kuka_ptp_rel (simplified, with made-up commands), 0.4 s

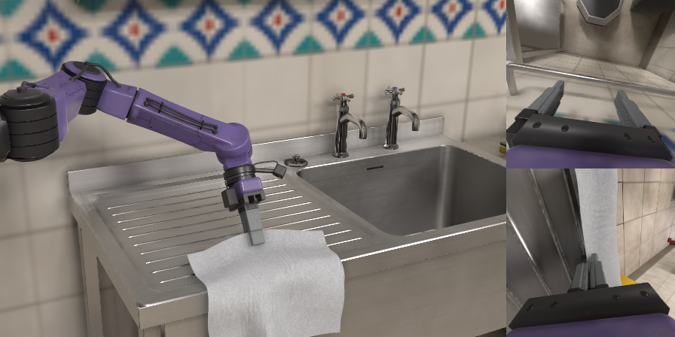R joints 91 24 -66 89 -146 68 -23, 125 -683 41, -54 0 -84, -84 0 54, 7. L joints 137 -7 41 56 11 -104 70, 552 -6 351, 0 0 -100, 0 100 0, 94. Torso joints 839. Camera -1068 -110 683, 85 -40 -34, -43 -90 0

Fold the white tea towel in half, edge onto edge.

R: PTP_REL {A1 -14.37, A2 -4.73, A3 -6.95, A4 -13.32, A5 -2.57, A6 19.62, A7 1.75}
R: GRIP(5.3)
L: PTP_REL {A1 0.10, A2 0.07, A3 -0.01, A4 0.31, A5 -0.12, A6 0.27, A7 -0.06}
SET_torso({t1 0.8})
